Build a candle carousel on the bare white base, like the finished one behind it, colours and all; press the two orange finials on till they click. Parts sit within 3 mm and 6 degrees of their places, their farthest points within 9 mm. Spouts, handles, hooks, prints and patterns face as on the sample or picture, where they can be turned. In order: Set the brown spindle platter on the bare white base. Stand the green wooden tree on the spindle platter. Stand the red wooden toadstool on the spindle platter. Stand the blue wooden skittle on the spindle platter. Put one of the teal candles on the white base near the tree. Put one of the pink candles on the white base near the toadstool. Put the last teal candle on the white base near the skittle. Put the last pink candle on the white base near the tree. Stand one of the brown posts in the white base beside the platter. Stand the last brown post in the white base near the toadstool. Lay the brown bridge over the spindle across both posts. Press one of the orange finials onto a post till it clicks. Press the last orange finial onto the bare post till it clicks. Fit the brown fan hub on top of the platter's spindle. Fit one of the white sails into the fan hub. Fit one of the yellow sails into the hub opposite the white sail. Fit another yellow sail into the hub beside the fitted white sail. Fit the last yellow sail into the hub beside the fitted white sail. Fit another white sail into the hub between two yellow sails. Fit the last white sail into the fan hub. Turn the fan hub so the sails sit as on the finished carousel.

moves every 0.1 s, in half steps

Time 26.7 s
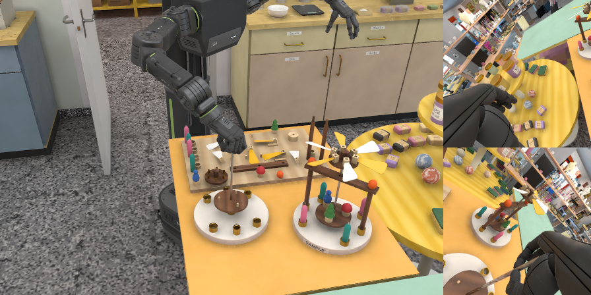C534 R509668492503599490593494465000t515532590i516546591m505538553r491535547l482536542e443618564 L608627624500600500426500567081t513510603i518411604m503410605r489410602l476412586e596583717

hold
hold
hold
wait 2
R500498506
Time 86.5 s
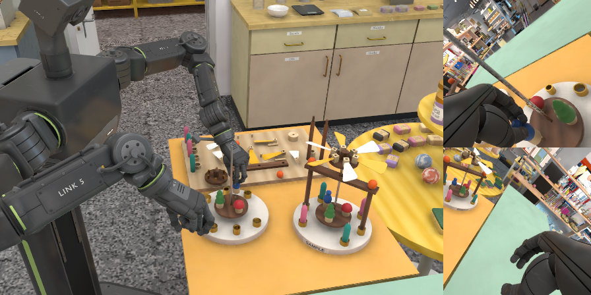C534 R486644397500600500600500491030t512518604i520561605m506560605r492534555l482533550e401612355 L511696500505600493436509577005t512469604i520454605m505448605r492464547l481465543e475629590

L492504500499500498500r500501502l501501502
L489504501497502497500
hold
hold
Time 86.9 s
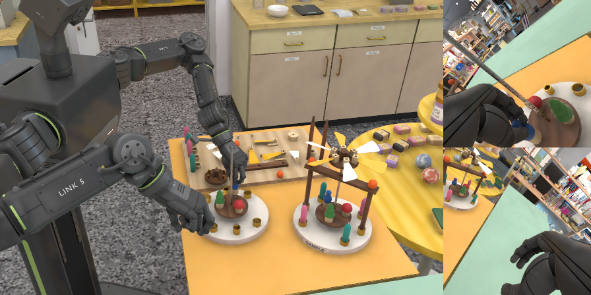C534 R486644397500600500600500491030t512518604i520561605m506560605r492534555l482533550e401612355 L510697500506599492437510577005t512469604i520454605m505448605r492465549l482466545e474629590

L496500499
hold
L498500499
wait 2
L497500503498500501500t500494498i499501499m500506497
L496502505493500502500l500500499
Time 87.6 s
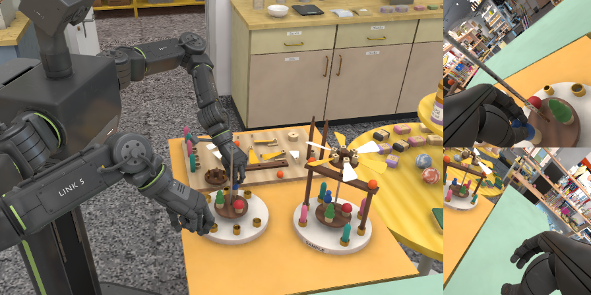C534 R486644397500600500600500491030t512518604i520561605m506560605r492534555l482533550e401612355 L509697500506599491437511577005t512469604i519455604m505448605r492465549l482466545e474630590

L498506508493500502500t500493498i500502499m500507497r499499499
L500508506t500491497i500502499l500499499
L501508504496500501500t500490496i500503499m500508496r500499498l500499499
L501510502496500501500t500489496i499503499m500509496l500499499
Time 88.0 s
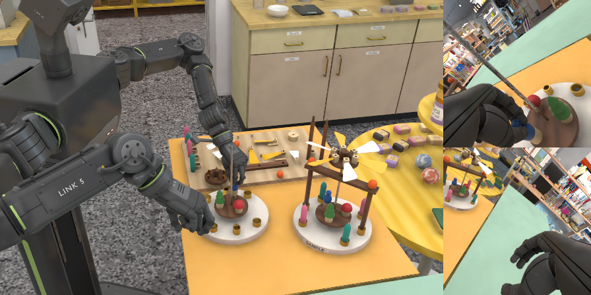C534 R486644397500600500600500491030t512518604i520561605m506560605r492534555l482533550e401612355 L510699501505599488437512577004t512468604i520456604m505448605r491464548l482465544e473630591

L501510502496500501500
L501512502495500503500
L499514502
L498516501t501488496i500503499m499510495
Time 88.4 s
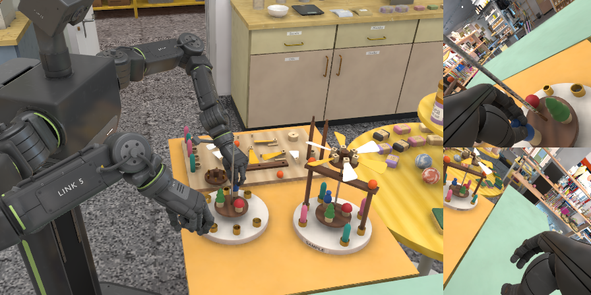C534 R485643397500600500600500491030t512518604i520561605m506560605r492534555l482533550e401612355 L510700501504599485437514577003t512468604i519456604m505448605r492464547l482465543e473631592

L498520501t501486495m499511495
L499524502
L502526501t502492497i499500500m501507498
L502500501500500500500t502495499i500498501m501506499r500501502l501501501
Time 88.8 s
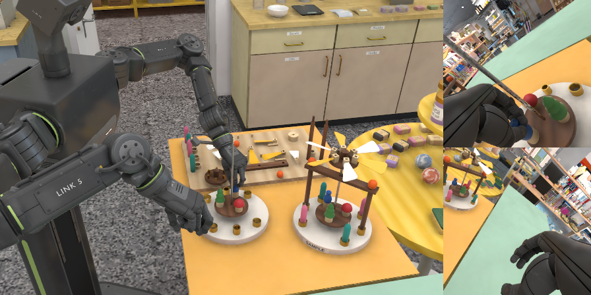C534 R485644397500600500600500491030t512518604i520561605m506560605r492534555l482533550e402612355 L509702501504599486437514576002t512467603i519457604m505447606r492464547l482465543e473631591

Lt502495499l501501502
hold
Lt500493498i500502499m499506497r500500501
Lt499492497i499503499m499507497
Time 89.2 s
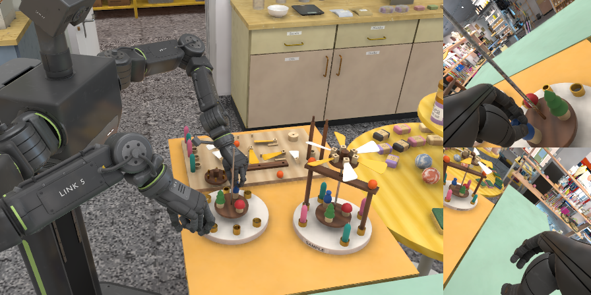C534 R486644397500600500600500491030t512518604i520561605m506560605r492534555l482533550e401612355 L510700501504599485437514577002t514466604i519456604m505447606r492465550l482466545e472631592

hold
L499498502t499490496m500509496
hold
Lt499488495i500503498m500510496r499500499l500500499
